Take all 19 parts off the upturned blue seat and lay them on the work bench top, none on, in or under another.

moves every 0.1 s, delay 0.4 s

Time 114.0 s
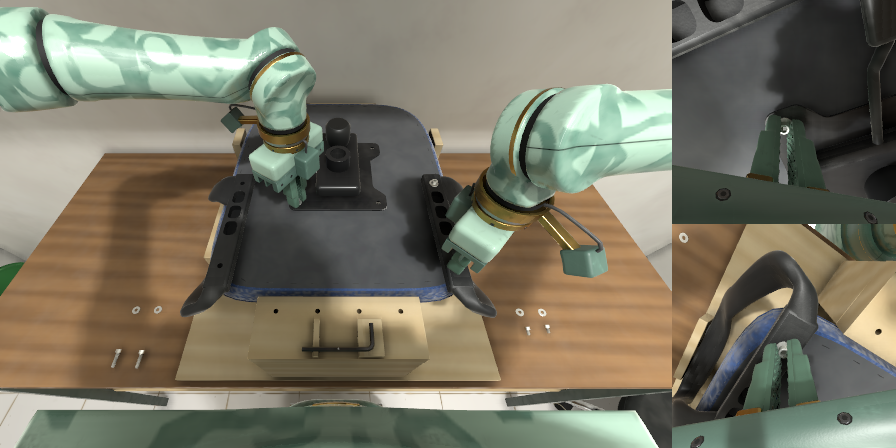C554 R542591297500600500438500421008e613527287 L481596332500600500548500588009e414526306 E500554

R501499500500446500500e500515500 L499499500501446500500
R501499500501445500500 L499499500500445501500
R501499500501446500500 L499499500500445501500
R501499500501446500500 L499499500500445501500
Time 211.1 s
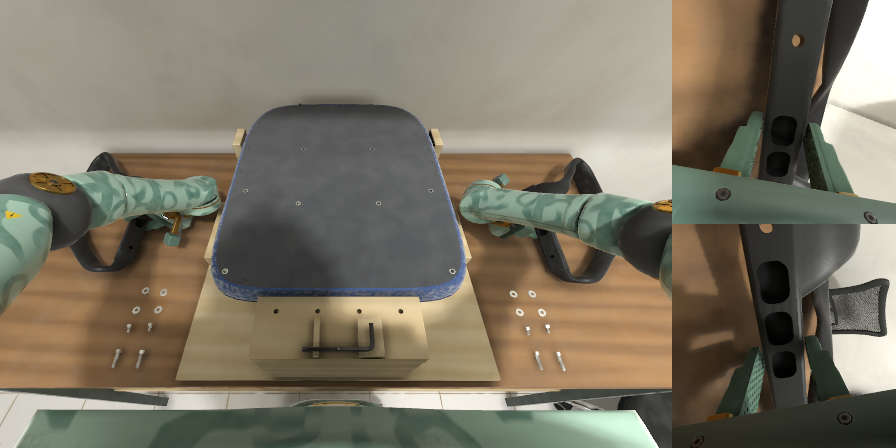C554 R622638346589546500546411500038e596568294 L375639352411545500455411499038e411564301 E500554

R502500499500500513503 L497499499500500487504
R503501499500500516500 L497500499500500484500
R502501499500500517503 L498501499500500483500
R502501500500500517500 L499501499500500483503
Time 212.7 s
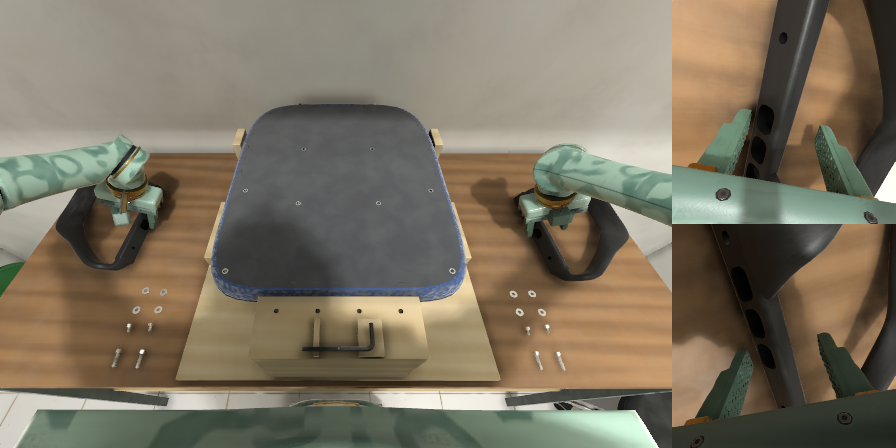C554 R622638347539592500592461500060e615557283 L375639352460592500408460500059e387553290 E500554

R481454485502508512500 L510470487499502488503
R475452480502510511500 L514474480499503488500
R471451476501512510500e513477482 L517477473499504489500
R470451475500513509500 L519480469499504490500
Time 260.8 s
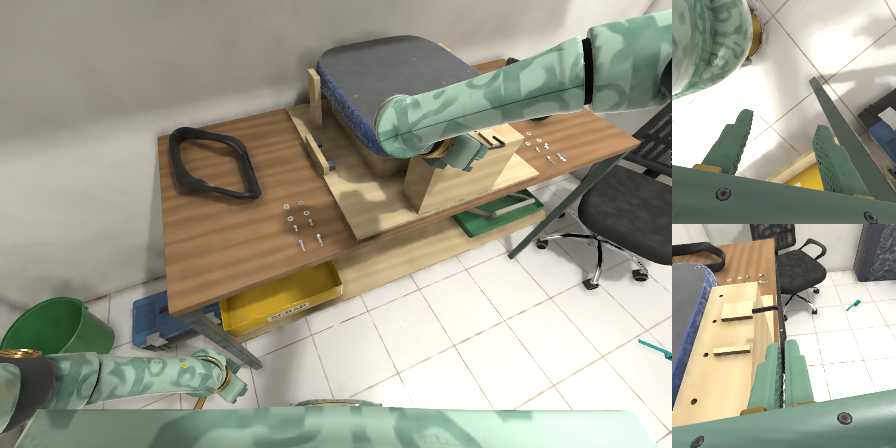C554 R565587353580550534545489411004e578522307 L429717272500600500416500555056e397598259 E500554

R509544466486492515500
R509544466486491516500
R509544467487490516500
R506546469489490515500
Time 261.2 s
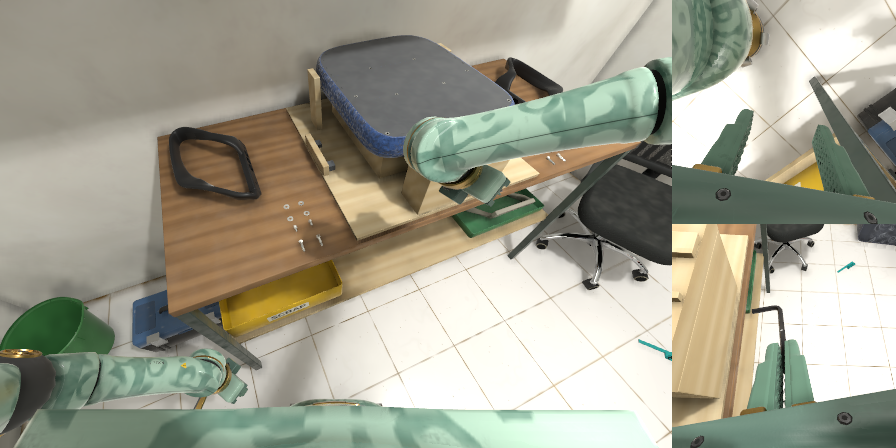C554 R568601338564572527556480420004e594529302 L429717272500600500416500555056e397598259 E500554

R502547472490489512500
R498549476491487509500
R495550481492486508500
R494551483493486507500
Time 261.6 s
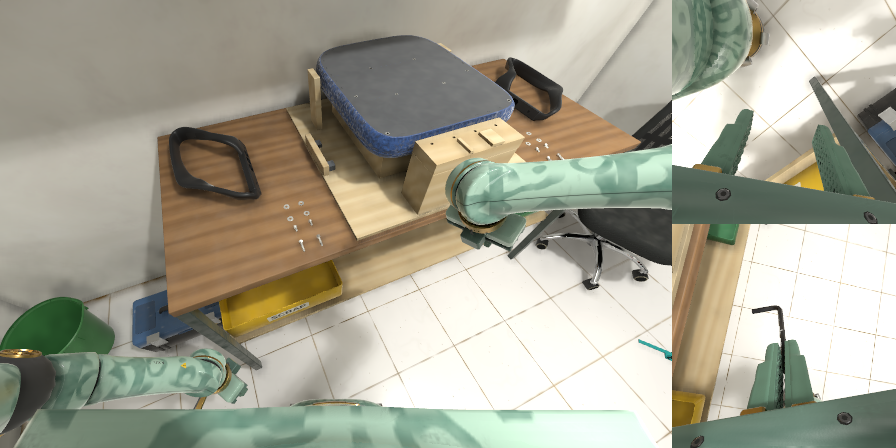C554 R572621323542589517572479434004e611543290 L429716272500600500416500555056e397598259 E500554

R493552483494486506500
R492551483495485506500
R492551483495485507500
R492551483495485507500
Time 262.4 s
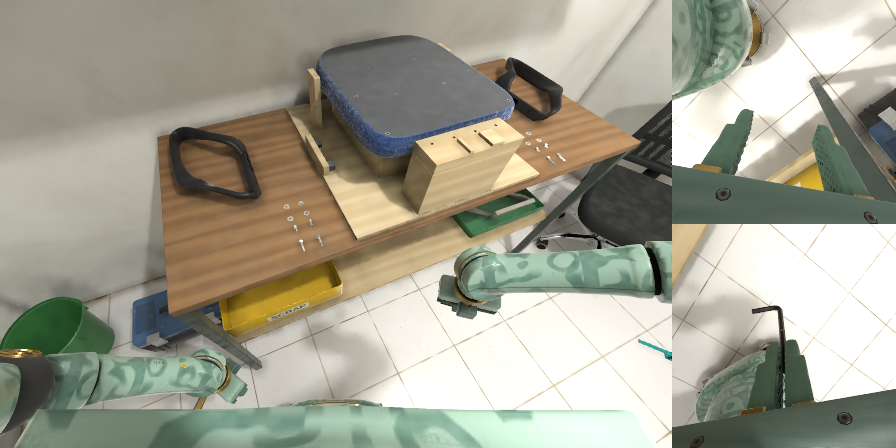C554 R568666305514599505595488473004e613567280 L429716272500600500416500555056e397598259 E500554

R497520493499494503500
R499509497
R499502499
hold
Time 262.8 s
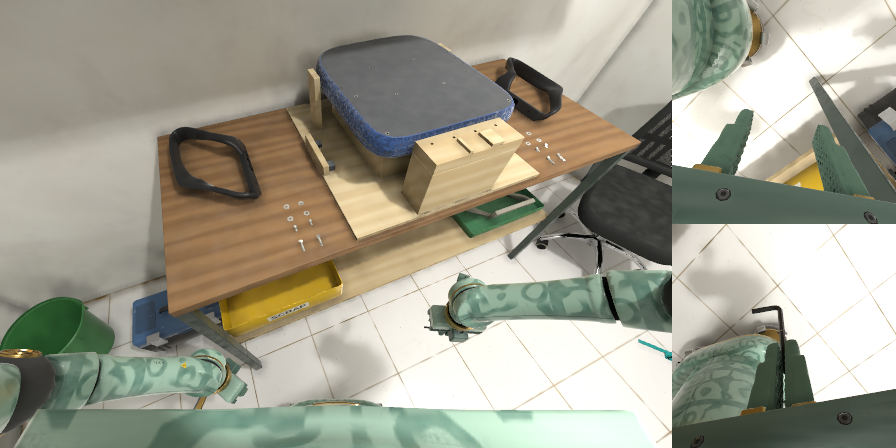C554 R565688298503600501600497495004e607578278 L429716272500600500416500555056e397598259 E500554

R500500500
hold
hold
B499500503
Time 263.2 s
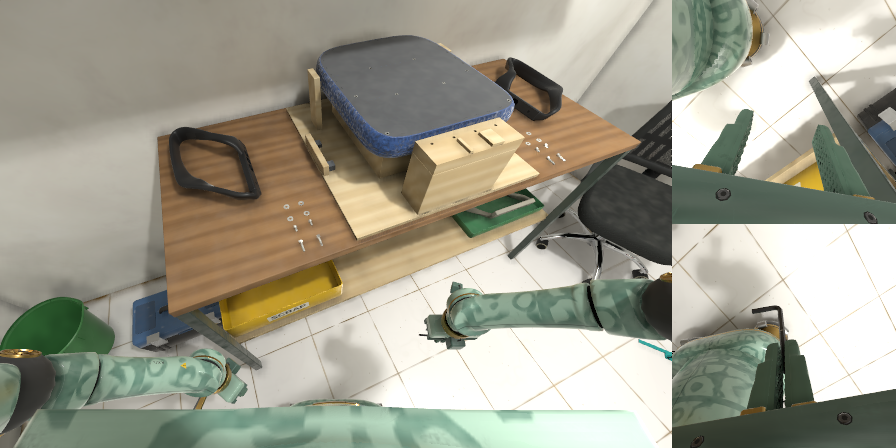C554 R564693296500600500600500500004e605581278 L429716272500600500416500555056e397598259 E500554

B498500508
B497499515
B495499521
B493499527
B492499532
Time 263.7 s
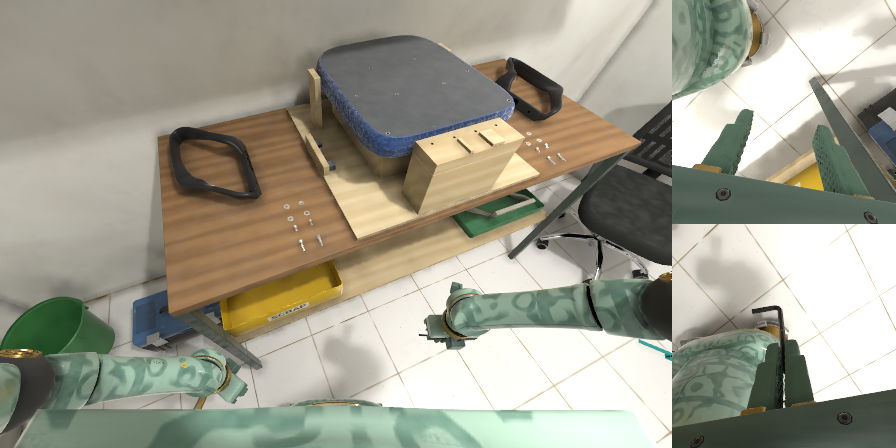C554 R564693296500600500600500500004e604581278 L429716272500600500416500555056e397598258 E500554

B491498538
B490498543
B489498548
B487498554
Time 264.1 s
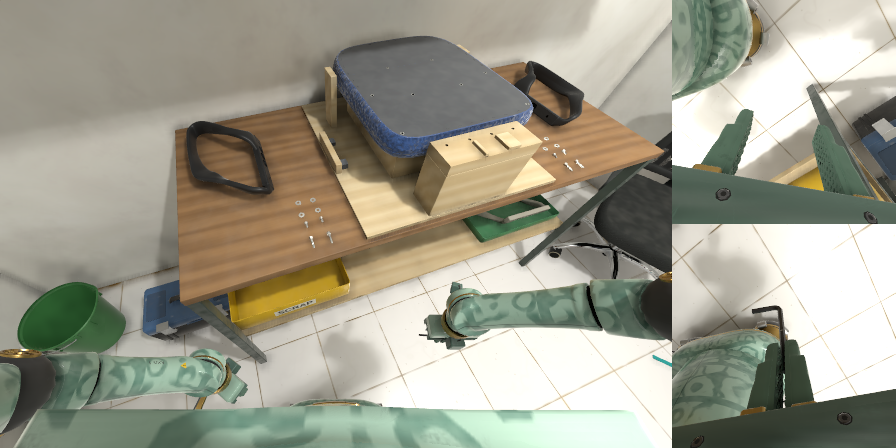C554 R564693296500600500600500500004e604581278 L429716272500600500416500555056e397598258 E500554

B486497558
B485497562
B484497565
B483496570
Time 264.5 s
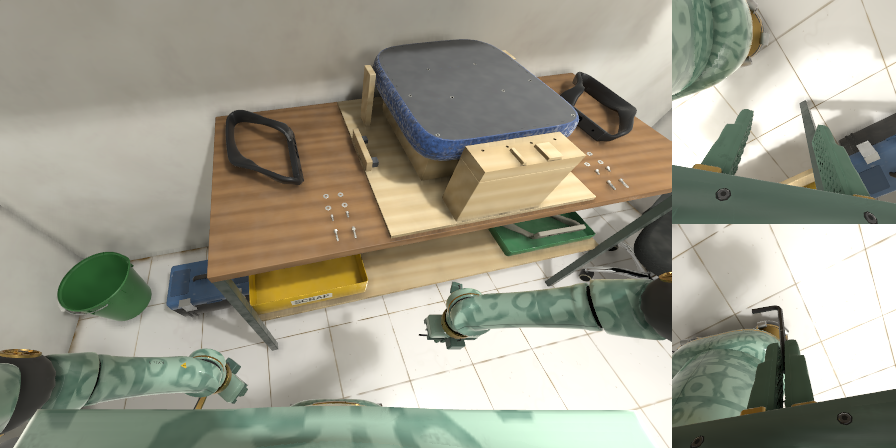C554 R564693296500600500600500500004e604581278 L429716272500600500416500555056e397598259 E500554

B483496573
B482496576
B482496577
B481496579
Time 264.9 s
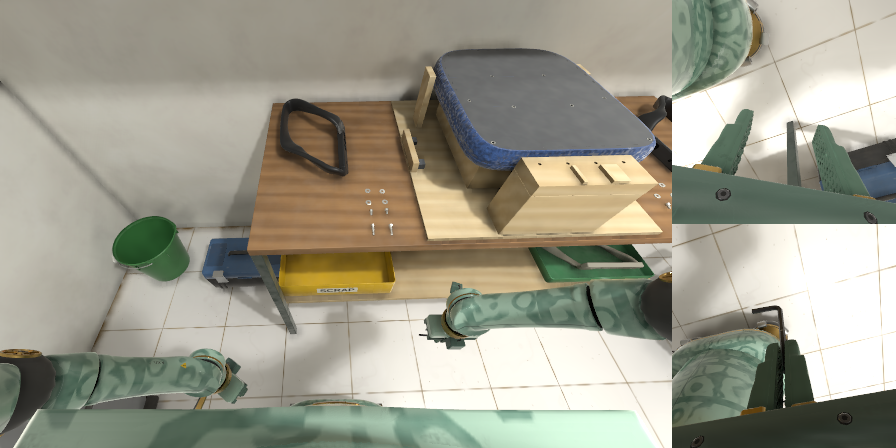C554 R564693296500600500600500500004e604581278 L429716272500600500416500555056e397598258 E500554

B481496582
B480495583
B480495583
B480496583
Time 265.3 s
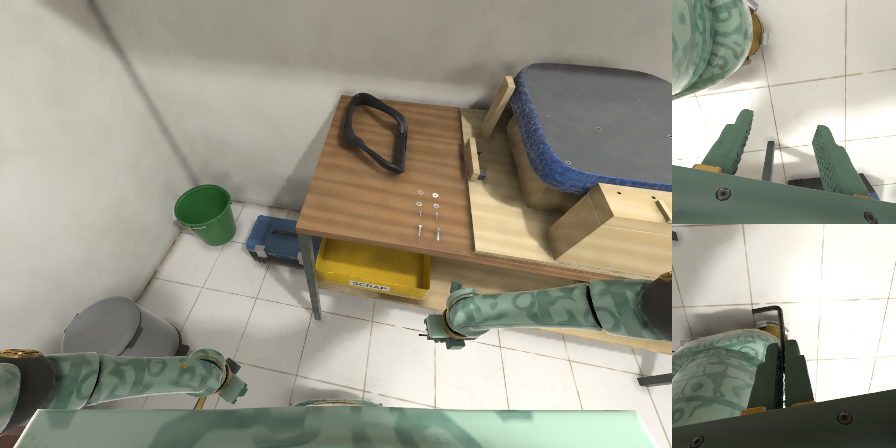C554 R564693296500600500600500500004e605581278 L429717272500600500416500555056e397598259 E500554

B481496583
B481495583
B481495582
B481496580
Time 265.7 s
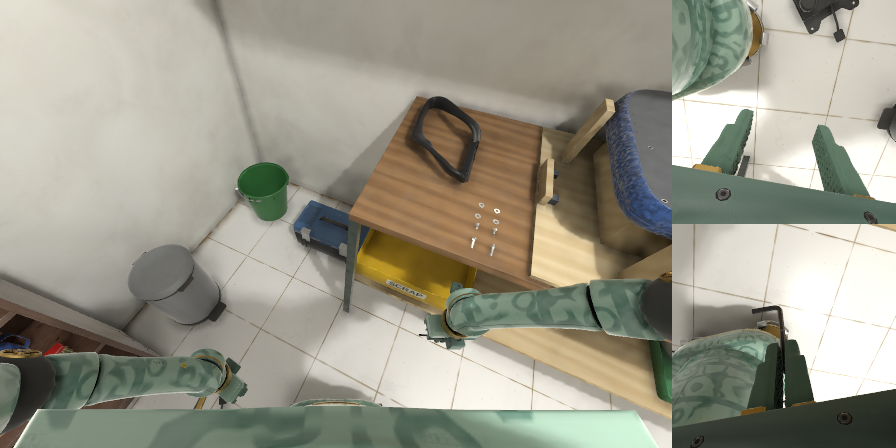C554 R564693296500600500600500500004e605581278 L429717272500600500416500555056e397598259 E500554

B481496578
B482496575
B483497573
B483497570
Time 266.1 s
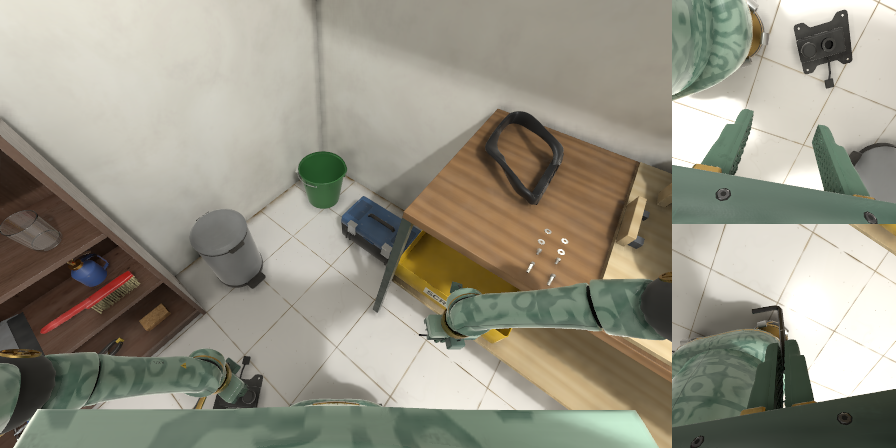C554 R564693296500600500600500500004e604581278 L429716272500600500416500555056e397598259 E500554

B484497567
B485497562
B486497558
B487497554
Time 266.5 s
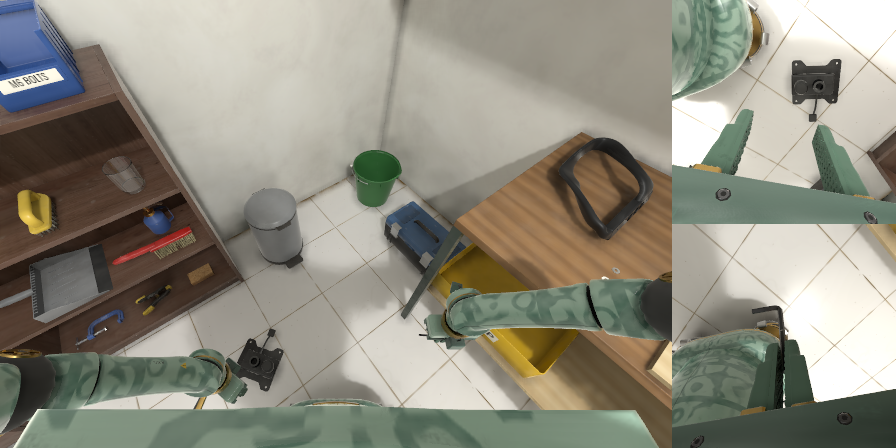C554 R564693296500600500600500500004e604581278 L429716272500600500416500555056e397598259 E500554

B488497550
B490498544
B491499539
B492499533
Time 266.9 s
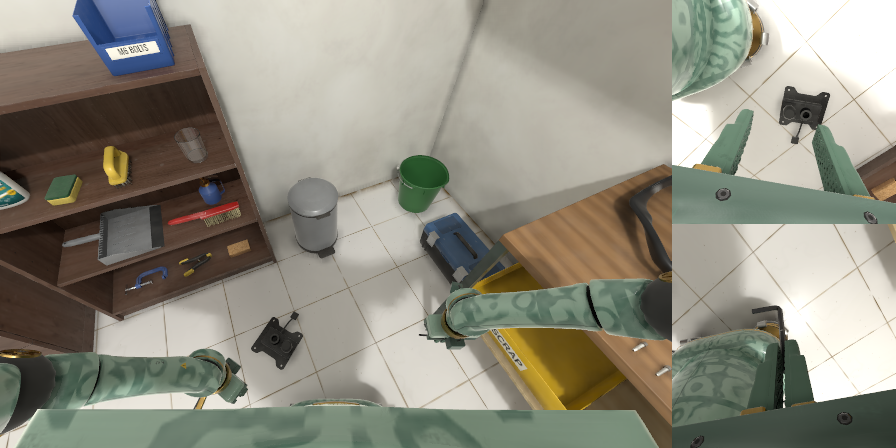C554 R564693296500600500600500500004e605581278 L429717272500600500416500555056e397598259 E500554

B493499527
B495499522
B496499516
B498499510
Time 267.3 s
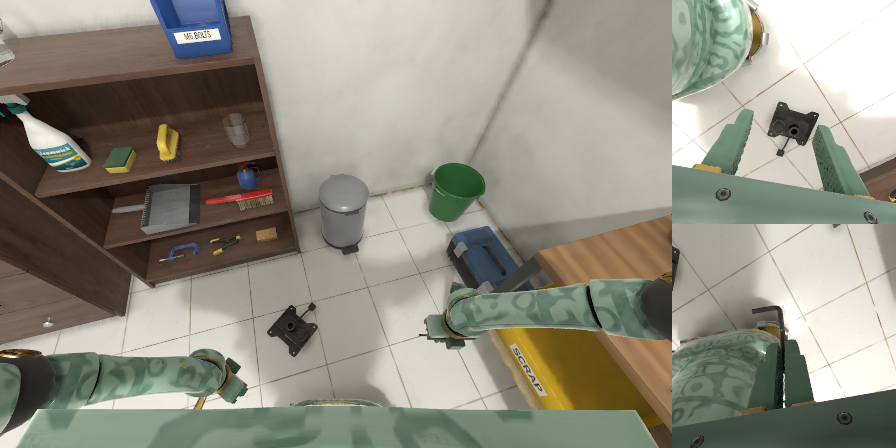C554 R564693296500600500600500500004e604581278 L429716272500600500416500555056e397598259 E500554

hold
hold
hold
hold
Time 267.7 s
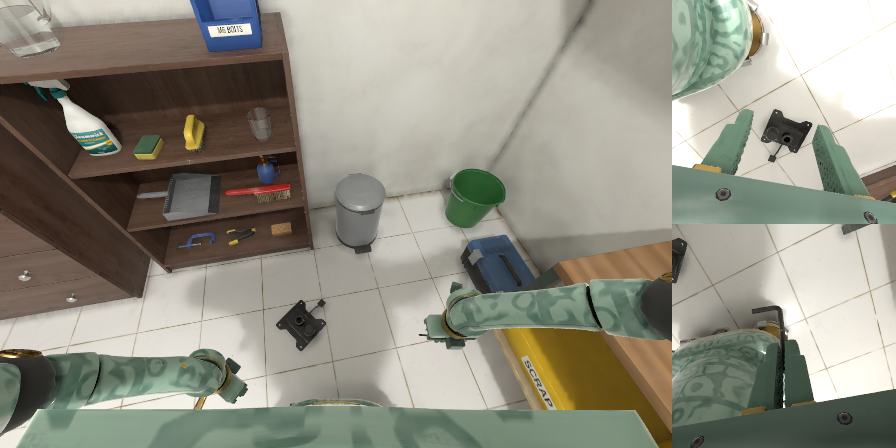C554 R564693296500600500600500500004e605581278 L429717272500600500416500555056e397598259 E500554

hold
B502499503
B505497508
B508494514
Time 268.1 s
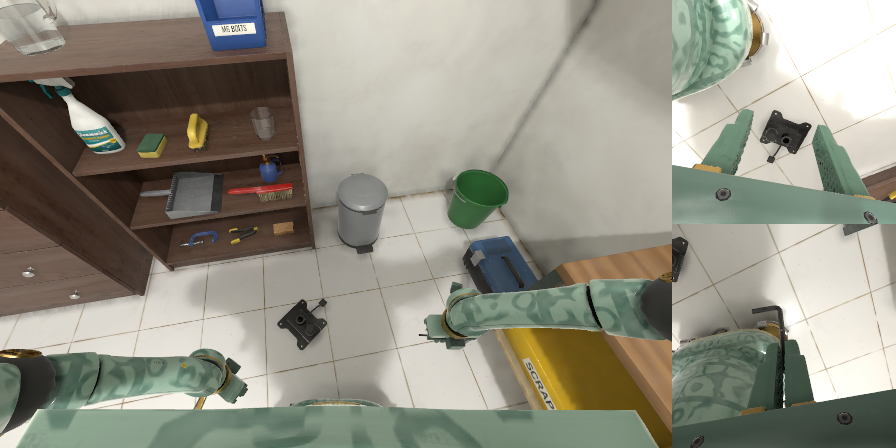C554 R564693296500600500600500500004e605581278 L429717272500600500416500555056e397598259 E500554

B511492519
B515490525
B518488529
B521486534
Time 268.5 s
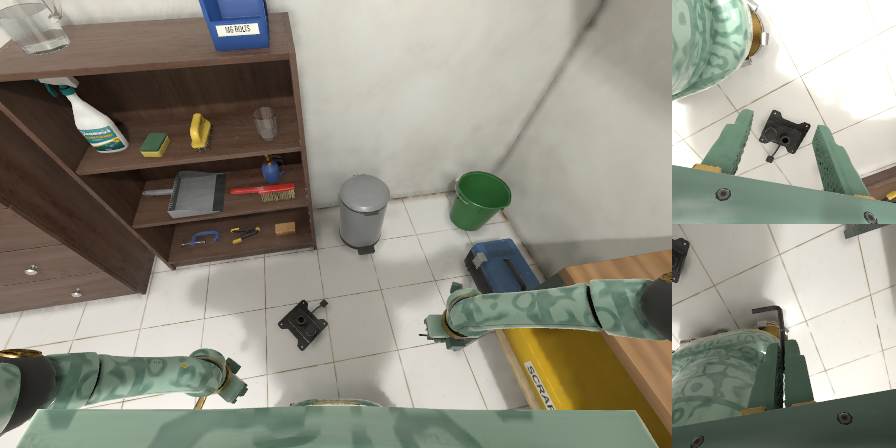C554 R564693296500600500600500500004e605581277 L429717272500600500416500555056e397598259 E500554

B524484539
B526482543
B528481545
B530481549
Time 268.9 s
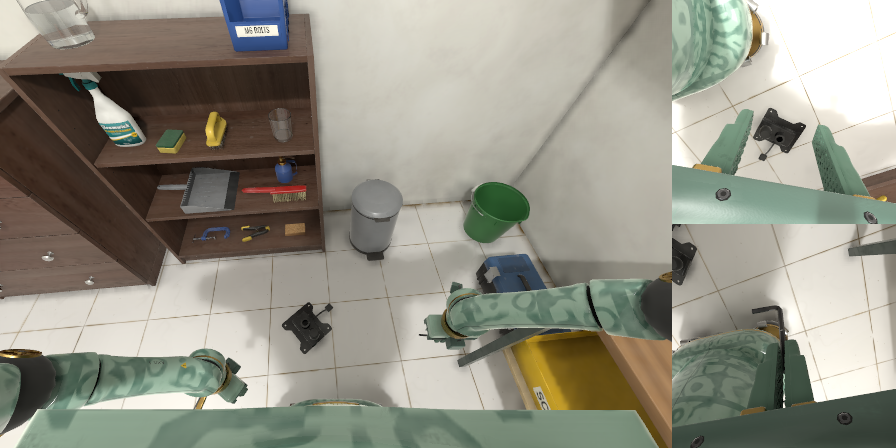C554 R564693296500600500600500500004e605581275 L429717272500600500416500555056e397598259 E500554

B531480551
B533479553
B534478554
B534478555
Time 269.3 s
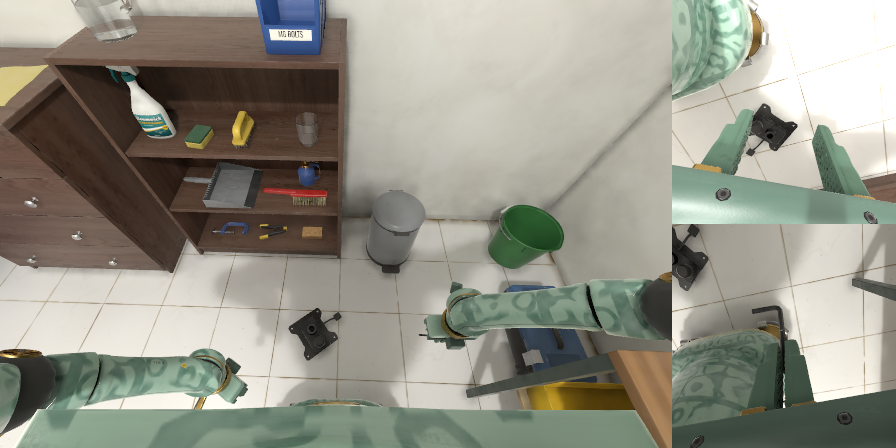C554 R564693296500600500600500500004e604581274 L429716272500600500416500555056e396598259 E500554

B534478555
B533479554
B533479553
B532480551
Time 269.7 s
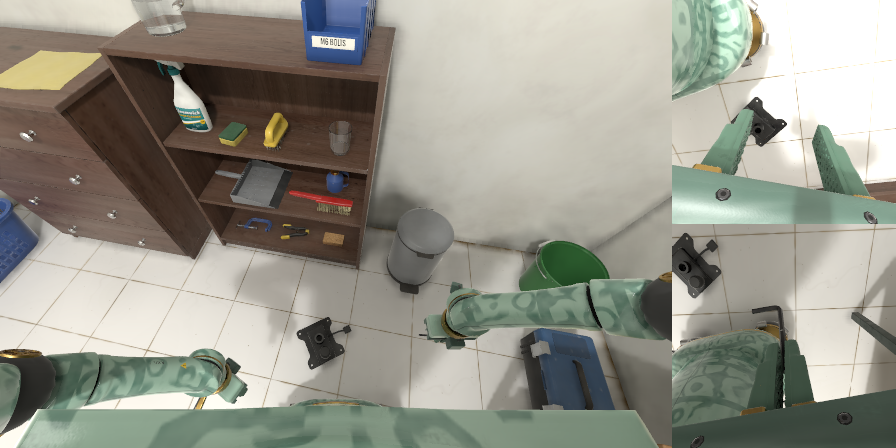C554 R564693296500600500600500500004e604581274 L429716272500600500416500555056e396598259 E500554

B531480549
B528481546
B526483543
B524485539
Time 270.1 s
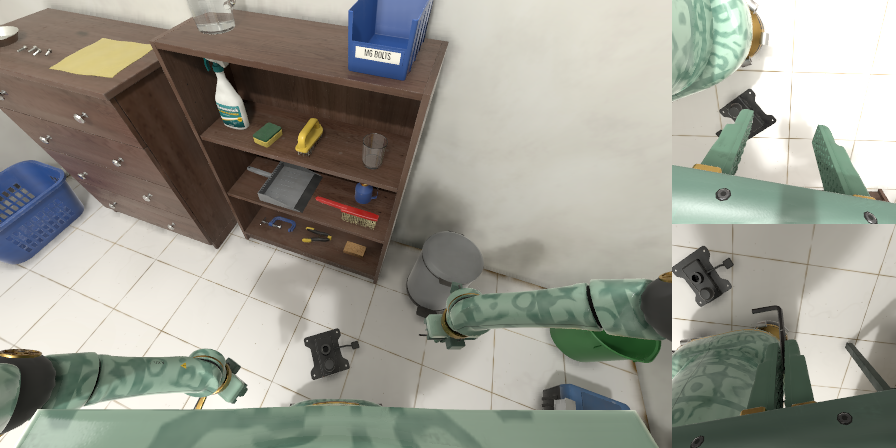C554 R564693296500600500600500500004e604581274 L429716272500600500416500555056e396598259 E500554

B522486535
B518487530
B515489526
B512492520
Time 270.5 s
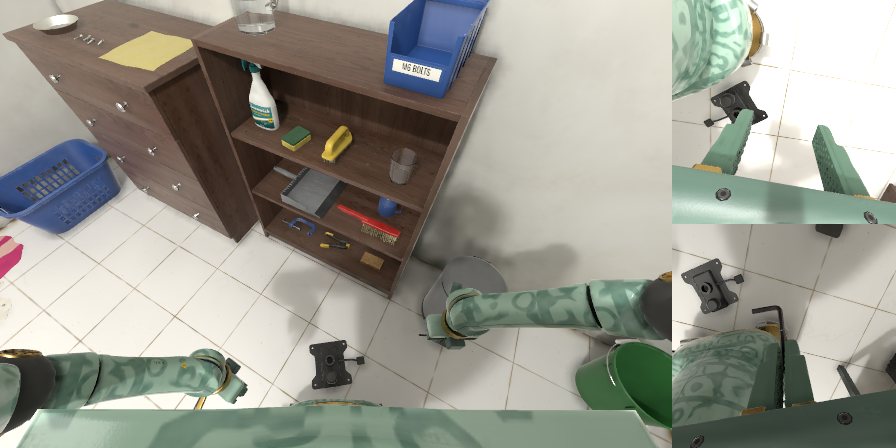C554 R564693296500600500600500500004e604581275 L429716272500600500416500555056e396598259 E500554

B509494515
B506496509
hold
hold
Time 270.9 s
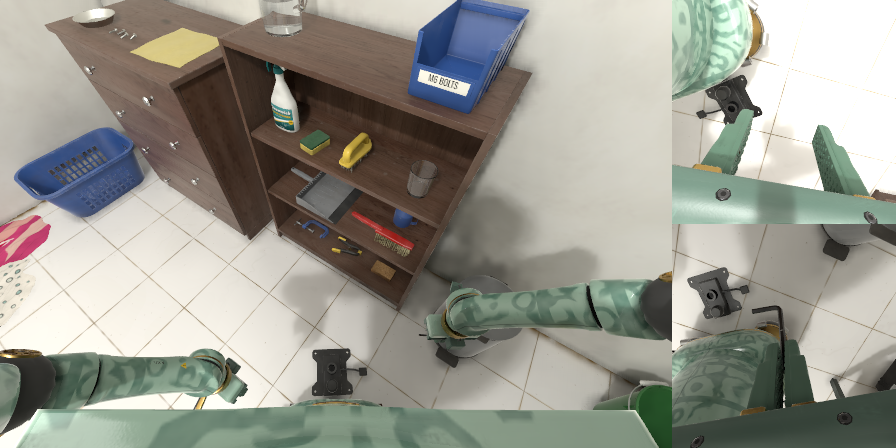C554 R564693296500600500600500500004e604581276 L429716272500600500416500555056e396598259 E500554

hold
hold
hold
hold
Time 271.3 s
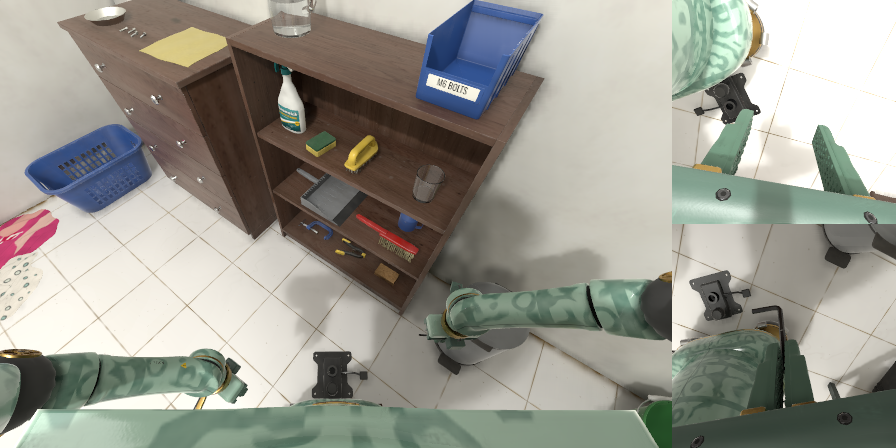C554 R564693296500600500600500500004e604581278 L429716272500600500416500555056e397598258 E500554

R500501500 L500502499
R500505499e501506499 L500505499e500505501
R500510499e502512499 L500509499e498509503
R500513500e503515500 L500512500e498513503
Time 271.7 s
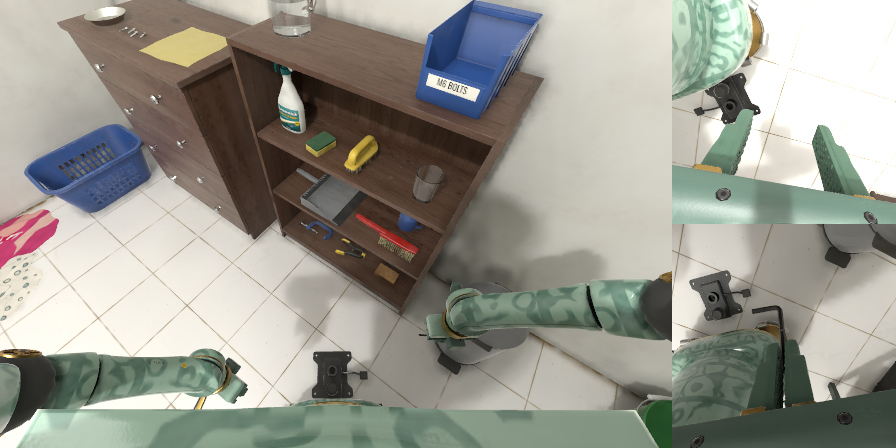C554 R564693296500600500600500500004e604581278 L429716272500600500416500555056e397598259 E500554

R500515500e503517501 L500515500e498516503
R500518499e503521501 L500519499e499519503
R500522500e502524501 L500522499e500522503
R500525500e500526501 L500525500499500500500e502523503
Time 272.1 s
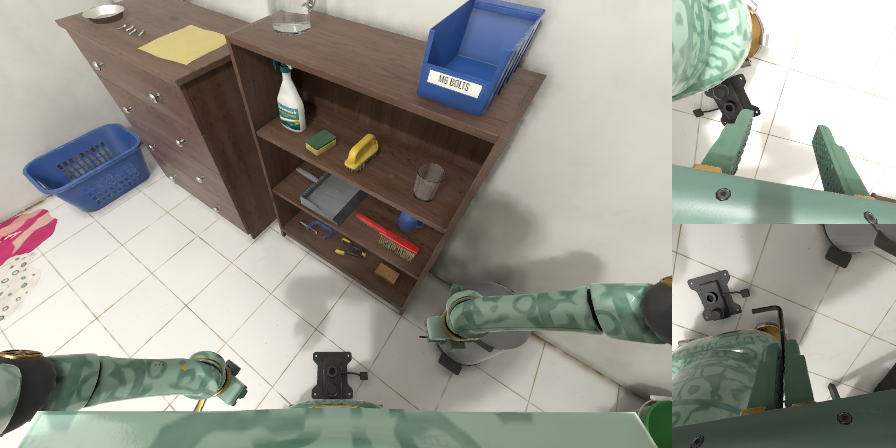C554 R564694295500600500600500500004e605581277 L429717270500600500416500555056e397597258 E500554

R500525500499500500500e500525501 L500525499e503524503
R500521499e502523502 L500521499e500521503
R500519499e503521502 L500519499e497520503
R500519500e504521502 L500519500e497520503
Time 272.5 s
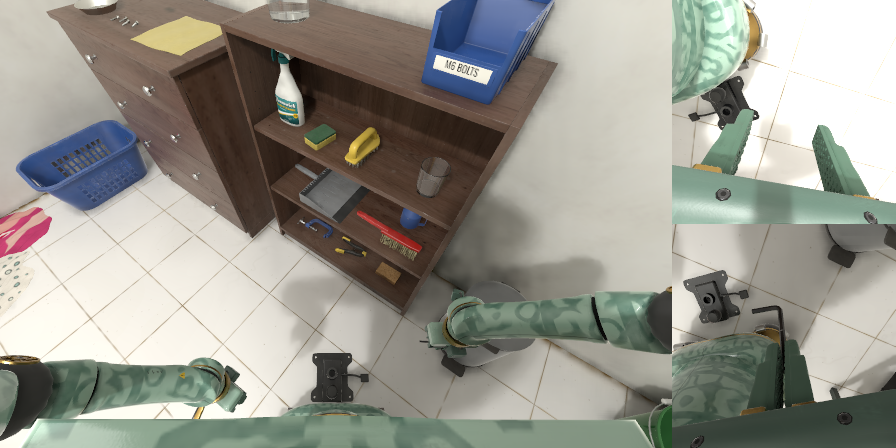C554 R564695292500600500600500500004e606581274 L429717267500600500416500555056e397597256 E500554

R500520500e503522502 L500520500e498521503
R500521499e503522502 L500521500e498521503
R500520499e504522502 L500519500e497521503
R500520500e503522502 L500520500e497521503
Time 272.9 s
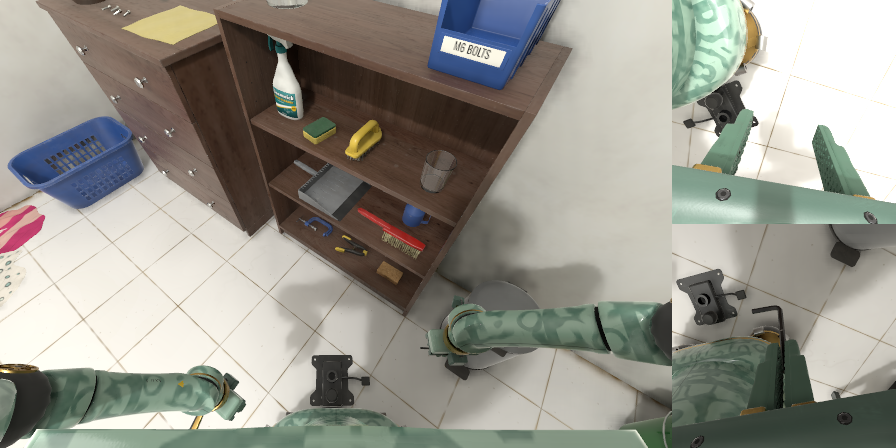C554 R564695288500600499600500500004e606583271 L429718263500600499416501555056e397598254 E500554

R500519499e503522503 L499520500e498521503
R500520499e503522502 L500520500e498521503
R500520500e503522502 L500519499e498521503
R500519499e503522503 L500519499e498521503
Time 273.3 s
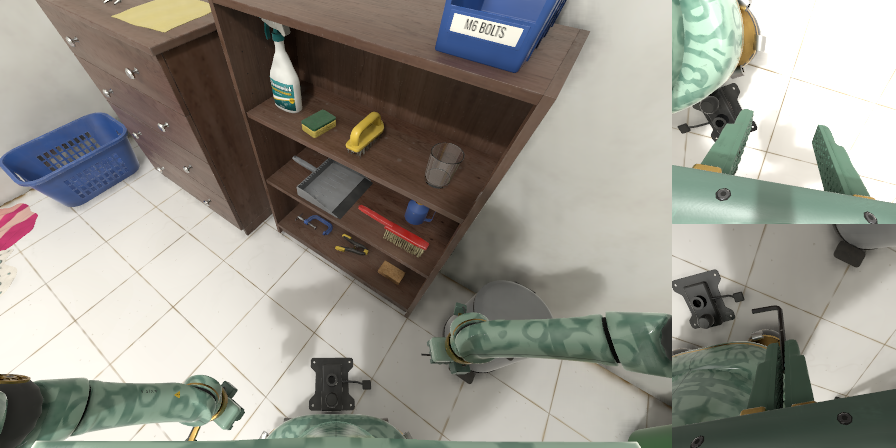C554 R564695283500600499600500500004e607583267 L429718258500600499416501555056e396598251 E500554

R500520500e502522503 L500521500e499521503
R500521500e502522503 L500521499e499521503
R500519499e503522502 L500519499e498521503
R500518500e504521502 L500518500e497520503
